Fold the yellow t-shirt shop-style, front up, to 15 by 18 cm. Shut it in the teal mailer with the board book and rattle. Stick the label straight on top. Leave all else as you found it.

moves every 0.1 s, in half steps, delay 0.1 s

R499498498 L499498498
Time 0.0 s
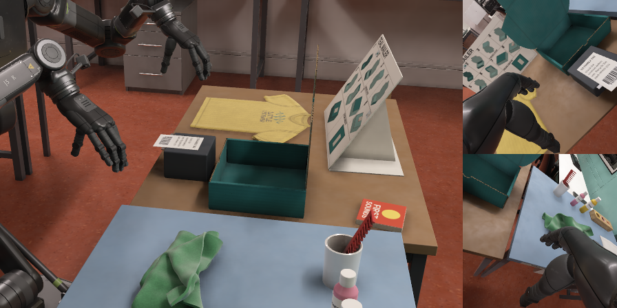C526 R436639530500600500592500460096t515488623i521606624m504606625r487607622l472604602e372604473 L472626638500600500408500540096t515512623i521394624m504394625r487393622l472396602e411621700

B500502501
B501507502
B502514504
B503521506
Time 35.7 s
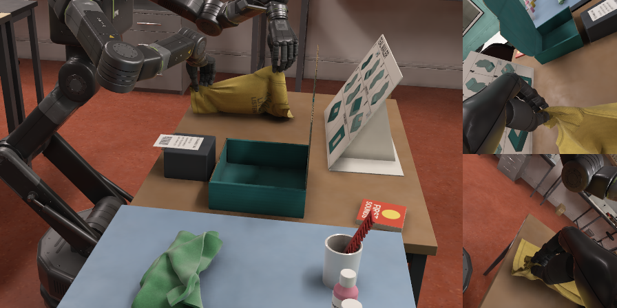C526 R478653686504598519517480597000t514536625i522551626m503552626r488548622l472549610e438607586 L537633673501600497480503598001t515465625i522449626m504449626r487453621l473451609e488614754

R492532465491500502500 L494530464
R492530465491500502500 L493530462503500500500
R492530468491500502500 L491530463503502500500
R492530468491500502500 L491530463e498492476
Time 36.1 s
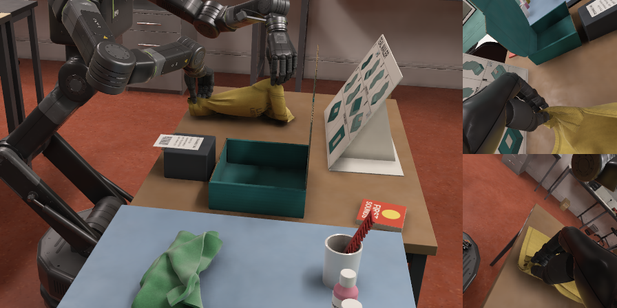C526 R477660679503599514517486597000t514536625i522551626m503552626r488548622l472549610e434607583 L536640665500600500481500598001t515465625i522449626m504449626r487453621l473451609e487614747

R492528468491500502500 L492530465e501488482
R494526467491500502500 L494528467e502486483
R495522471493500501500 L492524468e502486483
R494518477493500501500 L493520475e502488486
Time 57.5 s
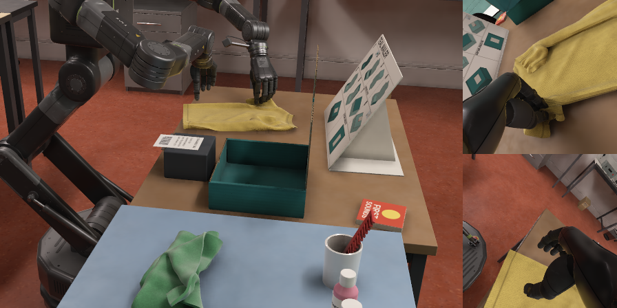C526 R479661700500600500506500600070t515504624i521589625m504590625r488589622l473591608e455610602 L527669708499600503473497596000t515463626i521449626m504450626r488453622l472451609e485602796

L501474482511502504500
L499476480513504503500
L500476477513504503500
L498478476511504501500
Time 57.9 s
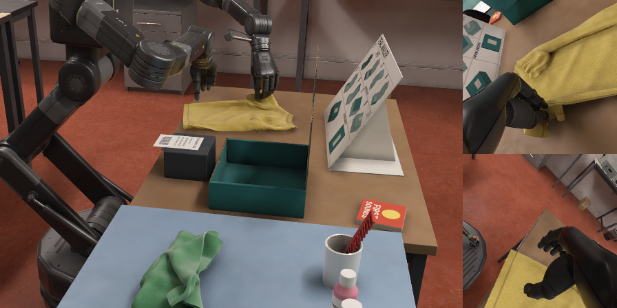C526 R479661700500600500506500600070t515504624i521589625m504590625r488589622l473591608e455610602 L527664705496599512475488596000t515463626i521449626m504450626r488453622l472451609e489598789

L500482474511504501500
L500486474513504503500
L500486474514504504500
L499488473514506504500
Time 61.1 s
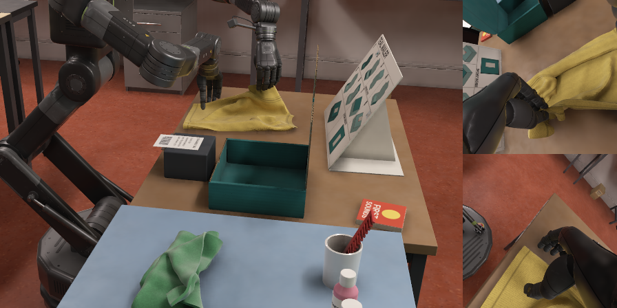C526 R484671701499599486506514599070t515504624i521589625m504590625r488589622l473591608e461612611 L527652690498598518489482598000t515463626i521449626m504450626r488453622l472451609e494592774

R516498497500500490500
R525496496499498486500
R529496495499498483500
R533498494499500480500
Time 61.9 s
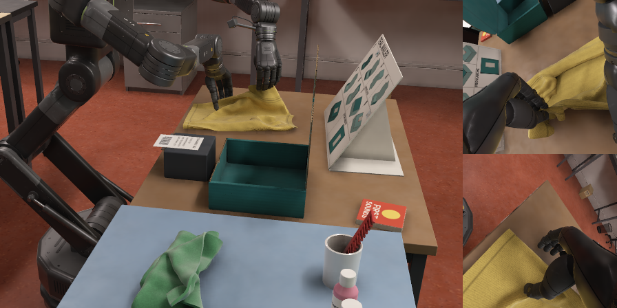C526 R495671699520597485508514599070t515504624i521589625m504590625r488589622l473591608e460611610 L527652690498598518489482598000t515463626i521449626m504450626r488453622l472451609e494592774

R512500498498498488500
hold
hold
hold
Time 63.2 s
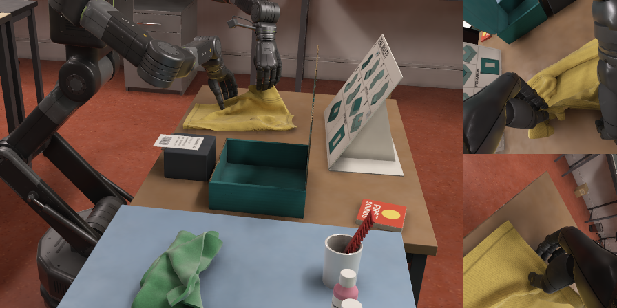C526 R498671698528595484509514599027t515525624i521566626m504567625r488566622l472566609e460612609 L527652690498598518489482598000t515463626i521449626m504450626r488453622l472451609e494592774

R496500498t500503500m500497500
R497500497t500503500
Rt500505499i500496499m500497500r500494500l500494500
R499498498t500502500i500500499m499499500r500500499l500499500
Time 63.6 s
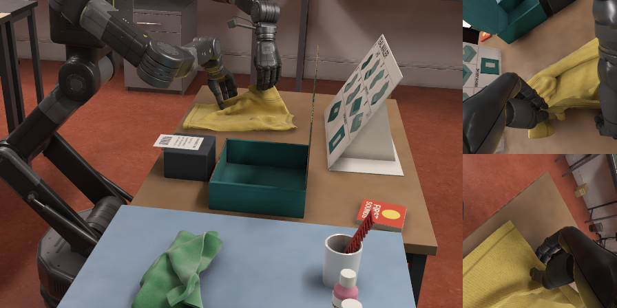C526 R498672698528595484509514599014t515532624i521560626m505561625r488561622l472563609e459612609 L527652690498598518489482598000t515463626i521449626m504450626r488453622l472451609e494592774

Ri500501500l500501500
R499498498r500503500
hold
R499500498
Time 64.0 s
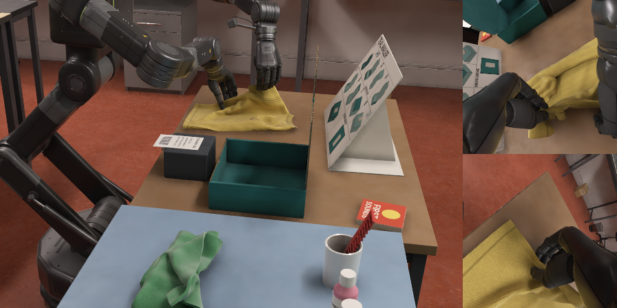C526 R498672697528595484509514599012t515534624i521561626m504560625r487561622l472563609e459612609 L527652690498598518489482598000t515463626i521449626m504450626r488453622l472451609e494592774

hold
R496500498
hold
hold
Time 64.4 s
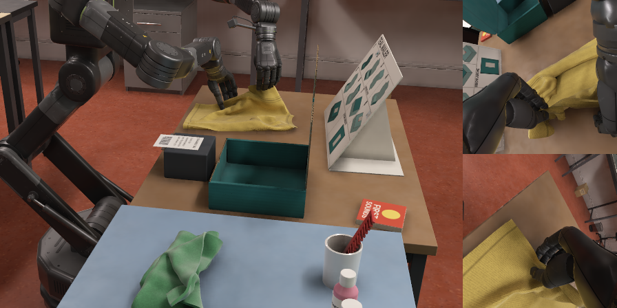C526 R498672697528595484509514599012t515534624i521561626m504560625r487561622l472563609e459612608 L527652690498598518489482598000t515463626i521449626m504450626r488453622l472451609e494592774

hold
R496498498t500502500i500498500r500495500l500495500
R493496498t501509497i500495498m501498499r500494500l500494500 L497500500
R489496499498500501500t500503500i500498500m500499500r500496500l500496500 L497502500
R486496498t501508497i500496498m500497499r500497499l500497500 L497502500503500500500
R483498498498498504500t501512496i500494498m500496499 L497502500
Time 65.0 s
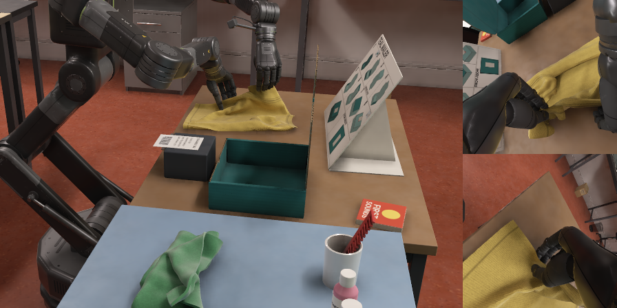C526 R497672696527595484509515599004t516539623i521557625m504559625r487556622l472558609e459612608 L527652690498598518489482598000t515463626i521449626m504450626r488453622l472451609e494593774

R482498497t502516493i500491496m500495498r500498500l500498500 L496504501
R483496498498498504500t501512496i500493498 L496506501502498499500
R483496498498498504500t501509496i499494498m500499499 L497504503503498500500
R482498499498498504500t500507497 L497502500503500500500
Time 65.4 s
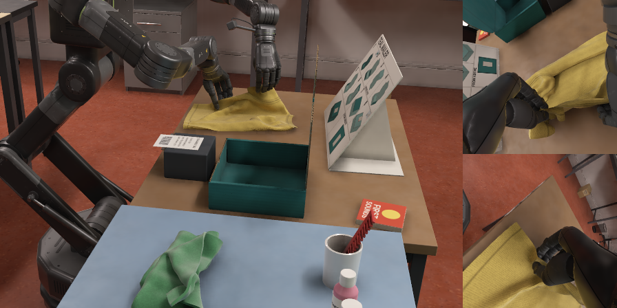C526 R494672696525595483507516598000t516543622i521556624m504555623r487554622l472556610e458612607 L527654690497598519488481597000t515463626i521449626m504450626r488453622l472451609e494593774

R482498499498498504500t500505499i499495499m500500501r500499500l501499500 L497504500503500500500
R483498501499498506500t500503499i500496499m500500501 L497504500
R483498501499498506500t501502500m500500501 L498504501503500500500
R482498499499500506500t500501500i500497499r500499500l500499500e502492499 L498504501504500499500
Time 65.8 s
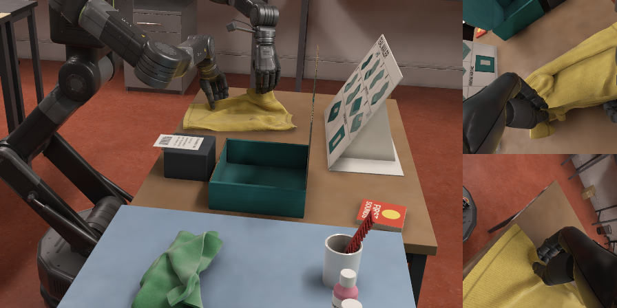C526 R490671696522596482505517598000t515542622i520556625m504556624r487553622l473555610e458611607 L526655690497598521488479597000t515463626i521449626m504450626r488453622l472451609e494593773

R482498499499500506500t501500500i500498500 L497504500
R483498501499498506500t500499500i500499500 L496502498503500500500
R481498502501498507500r500499500l500499500 L497504500503500500500
R481498502t501499501m500501501 L500504500503500500500
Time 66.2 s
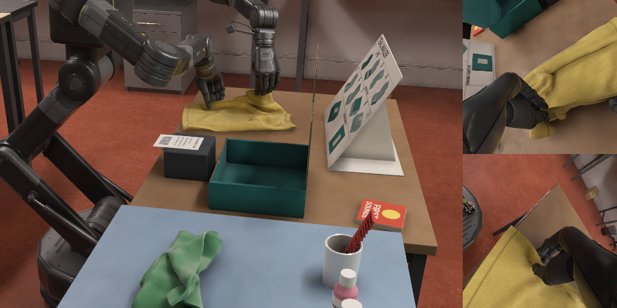C526 R487671696519597482504517598001t514540623i521556625m504556625r487553622l473554610e458610607 L526656690497597523488476596000t515463626i521449626m504450626r488453622l472451609e494593772

R486498501501500504500 L498504501
R488498502 L497502500503500500500
R491498502500500503500r500499500 L497502500
Rm500499500l500499500
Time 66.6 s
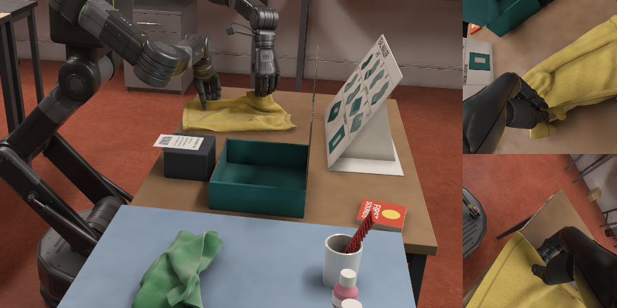C526 R484671696515597483503517598002t515539624i521555625m504557626r487552622l473554610e458611606 L526657690497597526488474596000t515463626i521449626m504450626r488453622l472451609e494593770

R496498501
hold
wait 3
R497498500501500502500
R494496499501498504500
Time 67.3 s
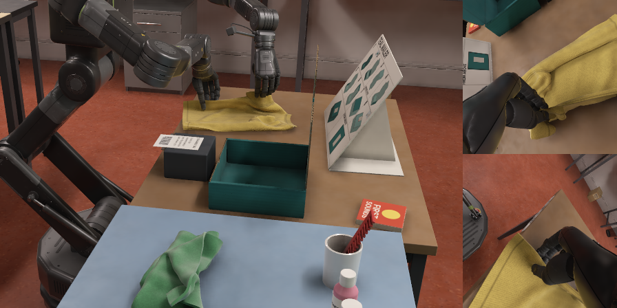C526 R483671696514597483503517598002t515539624i521555625m504556625r487551622l472553610e458611606 L526658690497597526488474596000t515463626i521449626m504450626r488453622l472451609e494593770

R490496500501498504500
R489496499501498504500
R486498498501500507500
R486498498502500509500
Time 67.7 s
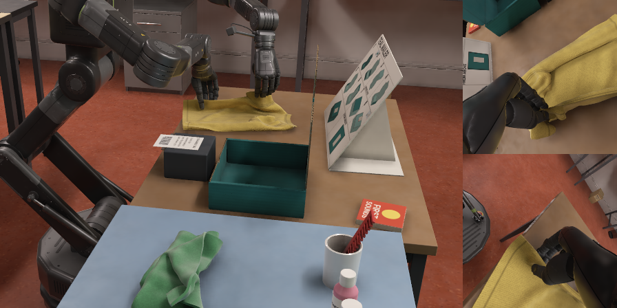C526 R482671696512598484501516599002t515539624i521555625m504556625r487551622l472553610e458610606 L526658690497597526488474596000t515463626i521449626m504450626r488453622l472451609e494593770

R486498498503498507500
R486496498503498507500
R484496500503500507500
R485498497503500507500
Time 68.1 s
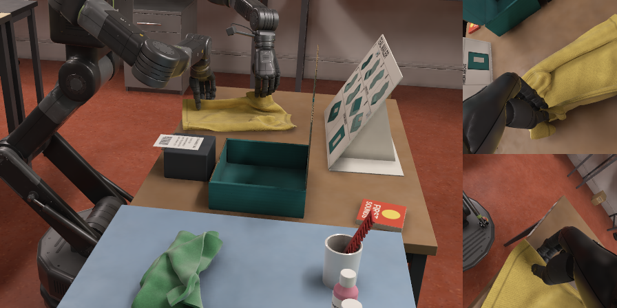C526 R479671696506599485499515599002t515539624i521555625m504556625r487551622l472553610e457610605 L526658690497597526488474596000t515463626i521449626m504450626r488453622l472451609e494593770

R486498498505500506500
R486498498505498506500
R489498499504498505500
R492498499503500503500
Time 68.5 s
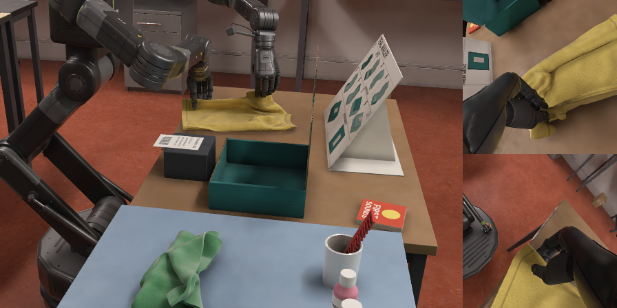C526 R476671695501599489498511599002t515539624i521555625m504556625r487551622l472553610e455611603 L526658690497597526488474596000t515463626i521449626m504450626r488453622l472451609e494593770

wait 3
Rt500503499i500498500m500499499
Rt501508498i500496499m500498499
hold
Rt501507498r500499500
Rt501507498i500496499m500498500l500499500
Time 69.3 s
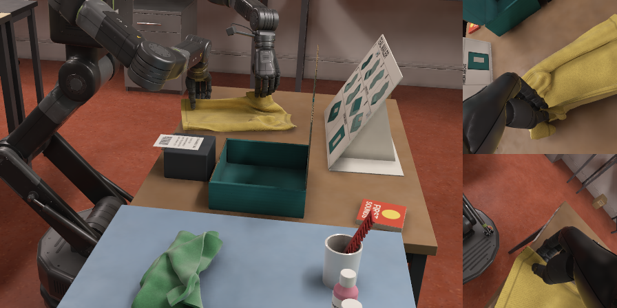C526 R475671695500599490498510599000t515541624i521555625m504555625r487550622l472552610e455611603 L526658690497597526488474596000t515463626i521449626m504450626r488453622l472451609e494593770

hold
Ri500495499
Rr500499500l500499500
Rt501508497m501498499
Ri499495498
Rr500499500
Rm500498499
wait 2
R497496500503500500500 L497498500502500499500
R499494498507500499500 L497500497504502499500
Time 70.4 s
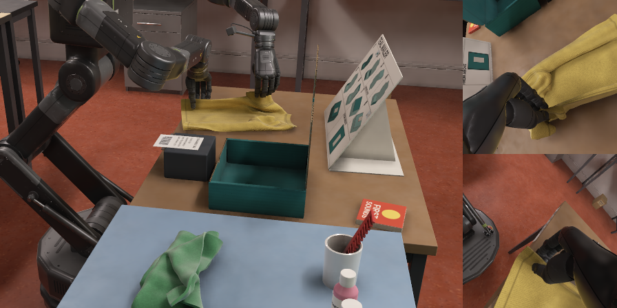C526 R475671695500599490498510599000t515541624i521554625m504554625r487549622l472551610e455611603 L526658690497597526488474596000t515463626i521449626m504450626r488453622l472451609e494593770

R499492496513500500500 L497502493508502501500
R497490493516498500500 L497502490511502501500
R495490491517498499500 L497504490513502500500
R497490493518500501500 L496506488514502502500
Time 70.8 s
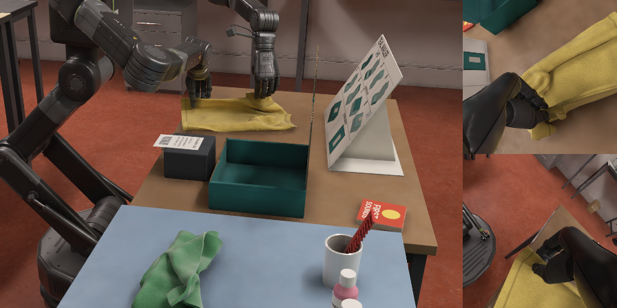C526 R475669694500600497498503600000t515541624i521554625m504554625r487549622l472551610e452612600 L526658689496595531489469595000t515463626i521449626m504450626r488453622l472451609e495593766

R498492491518500501500 L497508490514502502500
R498494491520500499500 L497508490516502500500
R498496491520498499500 L497508490516502500500
R497496490521498501500 L496508488513502500500
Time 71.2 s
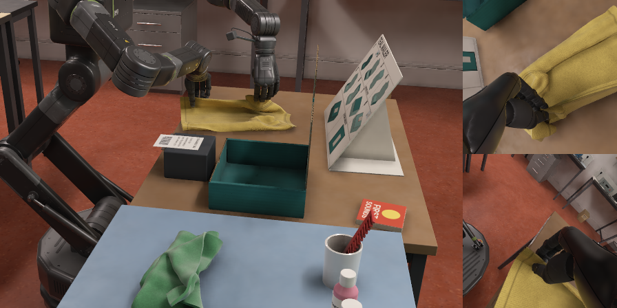C526 R475668693500599511497489599000t515541624i521554625m504554625r487549622l472551610e446613595 L525660687496591540491459591000t515463626i521449626m504450626r488453622l472451609e495592758

R497498490518500501500 L495510491513504500500
R497500490518500501500 L497512493513504500500
R497502490518500501500 L497512493511502501500
R497502490518500501500 L498512491510502500500
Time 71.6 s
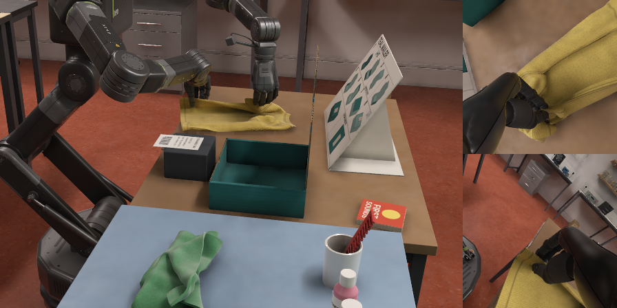C526 R474668691499596527497473596000t515541624i521554625m504554625r487549622l472551610e437616590 L525663685497586550493450586000t515463626i521449626m504450626r488453622l472451609e494593748

R498502488517500502500 L498512491510502500500
R500504490518500501500 L498512491511502501500
R498506488517500499500 L497514493511502501500
R498506488516500500500e478514495 L497514493510502500500e487518464
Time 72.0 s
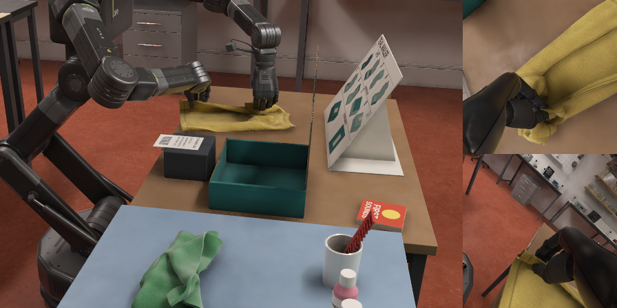C526 R474668689499593538497462593000t515541624i521554625m504554625r487549622l472551610e433618589 L525665683497583556495444583000t515463626i521449626m504450626r488453622l472451609e493594742

R498504491513500500500e485510497 L499510496507502499500e489520473
R501504494510500500500 L499508498507502499500e490516478
Le494508487
hold
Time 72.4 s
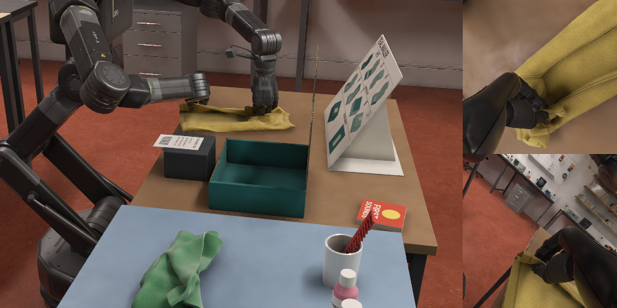C526 R474670687499589547497453588000t515541624i521554625m504554625r487549622l472551610e429621588 L525668682497579561496439579000t515463626i521449626m504450626r488453622l472451609e490597736

L498498501
hold
R498498501
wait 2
R498498504 L498498504
hold
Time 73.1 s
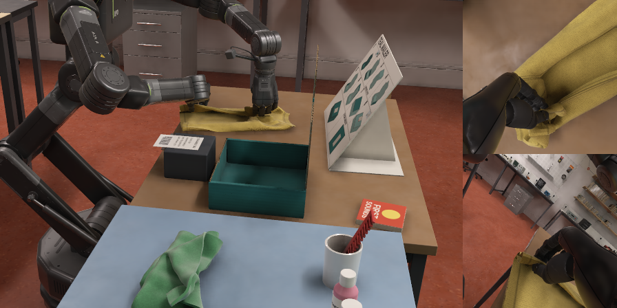C526 R474670687499588547497453588000t515541624i521554625m504554625r487549622l472551610e428621588 L525668681498579562496438578000t515463626i521449626m504450626r488453622l472451609e490598736

hold
hold
hold
R497498497503500500500
R499500493504500502500
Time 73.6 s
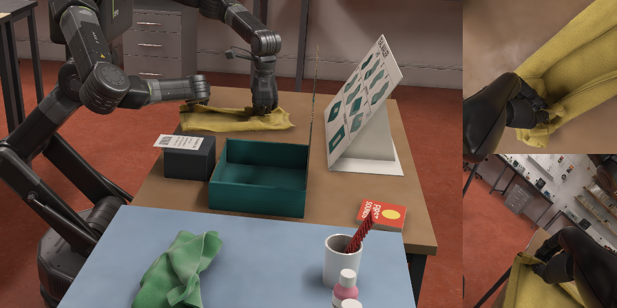C526 R474670687499588548497452588000t515541624i521554625m504554625r487549622l472551610e428621588 L525668682498579562496438578000t515463626i521449626m504450626r488453622l472451609e490598736

R500502490504500502500
R498500491506500501500
hold
hold
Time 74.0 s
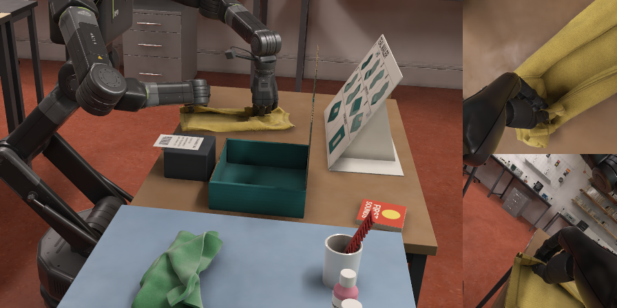C526 R474670685498586550497450586000t515541624i521554625m504554625r487549622l472551610e427622588 L525668682498579562496438578000t515463626i521449626m504450626r488453622l472451609e490598736

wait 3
R498498501t501503499i500499499m500501500r500504500l499504500 Lt501490496i500504498m500500498r499496500l500496500
Rt500494500i500506500m500507500r500511500l498510501 Lt501501498i500494500m500491499r499489500l499490500
Rt500488500i500510500m500511500r500515500l500514500 Lt500508499i500489500m500484501r500484501l500485500
Rt500487500i500510500r500511500 Lt500510499i500486499m500486500r501489500
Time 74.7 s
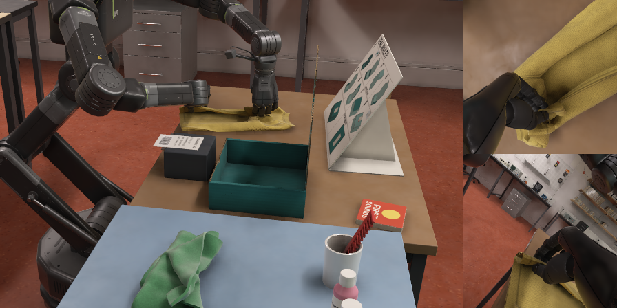C526 R474670685498586551497449586003t515539624i521557625m504557625r487555622l471557610e426622588 L525668682498579562496438578002t515463624i521446626m504445625r487446622l472445609e490598736

Rr500508500l501507499 Lt500509500r501491500l500492500
Rl501504499 Lt500504500i500495500m500498499l501495500
Rm500501500
hold
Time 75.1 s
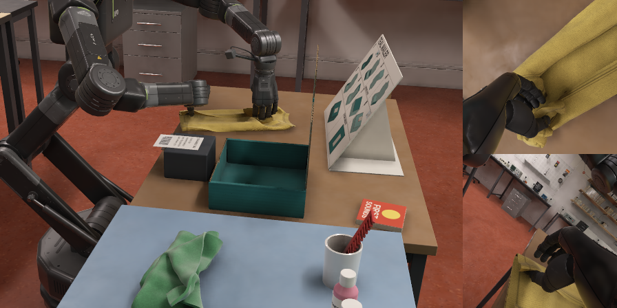C526 R474670685498586551497449586022t515528624i521565625m504565625r487565622l472566609e426622588 L525668682498579562496438578023t515472624i521434625m504434625r488435622l472434609e490598736

hold
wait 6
R499494496 L498492494498500501500
R499490486 L497486484497500500500
R500486477 L498478476496500501500
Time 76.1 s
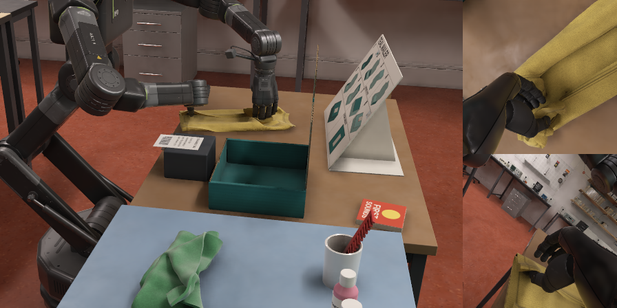C526 R474669684498586550497449586023t515528624i521566625m504565625r487566622l473567609e426622587 L525668681497579561496439579023t515472624i521435626m504435625r488434622l473432609e490598736

R500484472497500500500 L500474474494500499500
R501478469494500499500 L501468482490500500500
R502474470494500499500 L505464493484500500500
R503472472490500500500 L509458508477500500500
